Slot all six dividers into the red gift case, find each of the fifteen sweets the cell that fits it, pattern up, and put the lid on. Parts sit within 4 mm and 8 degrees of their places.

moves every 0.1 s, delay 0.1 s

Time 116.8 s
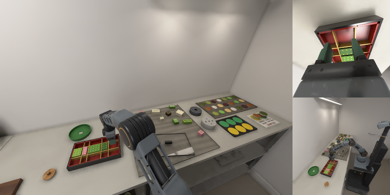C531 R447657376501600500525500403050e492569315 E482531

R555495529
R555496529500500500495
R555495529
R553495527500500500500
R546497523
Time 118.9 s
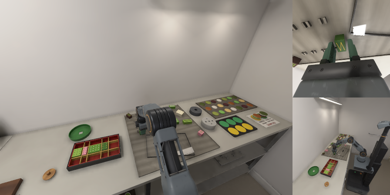C531 R494665398500600500528500404035e512572327 E482531

hold
R500499500500500500497
hold
R500500500500500500497
hold
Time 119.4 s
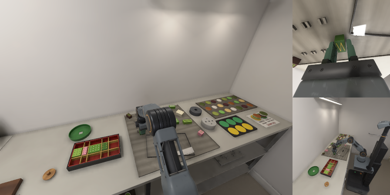C531 R494666398500600500528500404026e512572327 E482531

R500500500500500500497
hold
R500499500500500500497
R500492500
R500484499
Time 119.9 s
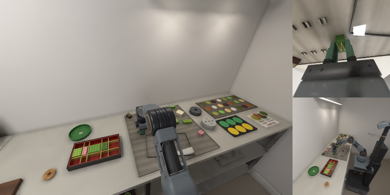C531 R494665398500600500528500404024e512572327 E482531

R496475497
R489472493500498500500
R474479484500489500500
R459489475500480500500
R449497469500474500500
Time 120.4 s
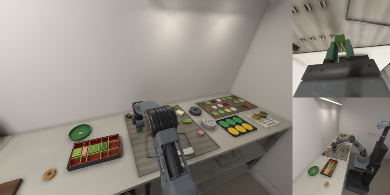C531 R486654394500600500537500407024e510567322 E482531

R447499467500472500500
R447500466500471500500
R447499467500471500500
R447500467500472500500
R447500467500472500500
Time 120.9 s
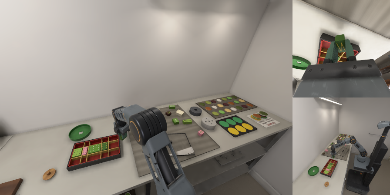C531 R458654378501600501578500437024e500564314 E482531

R446500467500471500500
R446500467500471500500
R447499467500471501500
R447499467500472501500
R447499468500472500500
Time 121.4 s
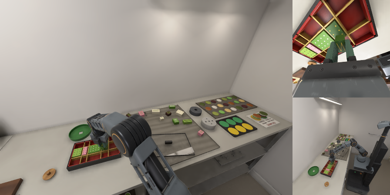C531 R430653361500600501599500484024e487567308 E482531

R450501469500473500500
R457502473500477500500
R466504478500483501500
R478508487500491501500
R489510493
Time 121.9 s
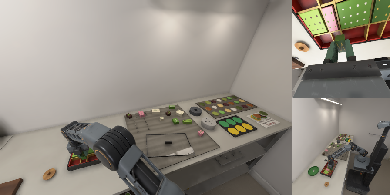C531 R407655348500600501597500524024e475575303 E482531

R496507498499499500500
hold
R500501501500500500500
hold
hold
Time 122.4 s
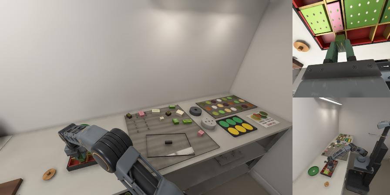C531 R406657347500600501597500525024e472578303 E482531

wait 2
R501503500
R501507500
R501510500
R500510500
R500510500
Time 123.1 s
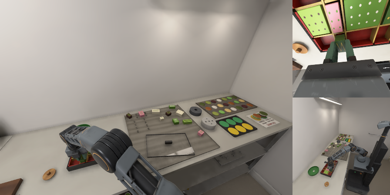C531 R406660347500600501597500525024e472578303 E482531

R500510500
R500510499
R500509500
R500506500
hold
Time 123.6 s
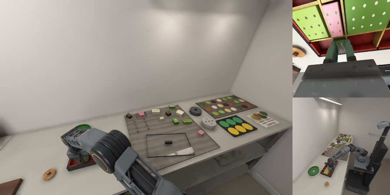C531 R406665347500600501597500525024e471580304 E482531

hold
R500499500500500500506
hold
hold
R500500500
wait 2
